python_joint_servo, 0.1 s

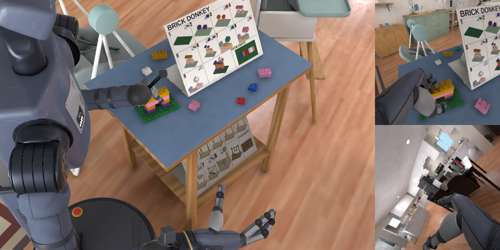R joints -4 24 31 131 65 -48 73, 493 -320 1154, 60 80 7, 80 -60 -5, 96, tips 15 -12 123, 21 106 124, 4 106 125, -13 107 122, -28 104 102. L joints -20 10 -11 128 -43 -106 126, 327 340 816, 46 22 -86, 42 -91 -1, 25, tips 15 -19 124, 16 -74 125, 6 -43 74, -10 -41 66, -21 -39 60. Torso joints 719. Base. Camera 330 -738 1936, 6 63 -77, 99 -11 -1
right.servo_j([-0.066, 0.423, 0.542, 2.282, 1.136, -0.843, 1.268])
right.gripper.move(0.096)
right.move_thumb(0.015, -0.012, 0.123)
right.move_index(0.021, 0.106, 0.124)
right.move_middle(0.004, 0.106, 0.125)
right.move_ring(-0.013, 0.107, 0.122)
right.move_little(-0.028, 0.104, 0.102)
left.servo_j([-0.346, 0.174, -0.197, 2.236, -0.755, -1.849, 2.203])
left.gripper.move(0.025)
left.move_thumb(0.015, -0.019, 0.124)
left.move_index(0.016, -0.074, 0.125)
left.move_middle(0.006, -0.043, 0.074)
left.move_ring(-0.010, -0.041, 0.066)
left.move_little(-0.021, -0.039, 0.060)
torso.move(0.719)
base.move(0.000, 0.000, 0.000)

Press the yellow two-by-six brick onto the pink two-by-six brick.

right.servo_j([-0.057, 0.423, 0.531, 2.280, 1.121, -0.846, 1.277])
left.servo_j([-0.349, 0.170, -0.188, 2.200, -0.732, -1.816, 2.222])
left.move_index(0.015, -0.074, 0.125)
base.move(0.000, 0.000, -0.001)
